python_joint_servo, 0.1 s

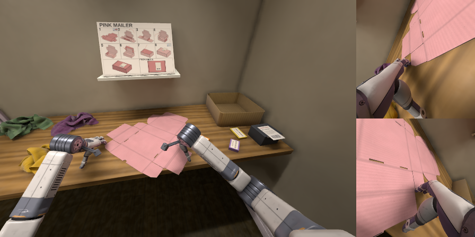R joints 41 20 -40 109 15 -103 28, 563 -128 838, -2 -22 -98, 99 15 -5, 96, tips 15 -12 123, 20 95 127, 4 106 125, -12 107 121, -28 103 103. L joints 33 33 -13 93 27 -81 -11, 636 356 819, 7 31 -95, -95 30 2, 96, tips 15 36 106, 21 -129 108, 4 -130 108, -13 -131 104, -30 -123 86. Torso joints 607. Base. Camera 136 -16 1338, 82 -14 -55, -17 -98 0
right.servo_j([0.713, 0.346, -0.690, 1.896, 0.266, -1.795, 0.486])
right.gripper.move(0.096)
right.move_thumb(0.015, -0.012, 0.123)
right.move_index(0.020, 0.095, 0.127)
right.move_middle(0.004, 0.106, 0.125)
right.move_ring(-0.012, 0.107, 0.121)
right.move_little(-0.028, 0.103, 0.103)
left.servo_j([0.577, 0.567, -0.235, 1.630, 0.463, -1.406, -0.199])
left.gripper.move(0.096)
left.move_thumb(0.015, 0.036, 0.106)
left.move_index(0.021, -0.129, 0.108)
left.move_middle(0.004, -0.130, 0.108)
left.move_ring(-0.013, -0.131, 0.104)
left.move_little(-0.030, -0.123, 0.086)
torso.move(0.607)
base.move(0.000, 0.000, 0.000)

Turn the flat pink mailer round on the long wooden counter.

right.servo_j([0.722, 0.343, -0.709, 1.888, 0.291, -1.793, 0.483])
right.move_index(0.024, 0.097, 0.126)
right.move_middle(0.005, 0.105, 0.126)
right.move_little(-0.028, 0.105, 0.103)
left.servo_j([0.460, 0.645, -0.149, 1.754, 0.559, -1.430, -0.254])
left.move_thumb(0.015, 0.037, 0.106)
left.move_index(0.021, -0.128, 0.108)
left.move_middle(0.004, -0.130, 0.109)
left.move_little(-0.030, -0.124, 0.084)
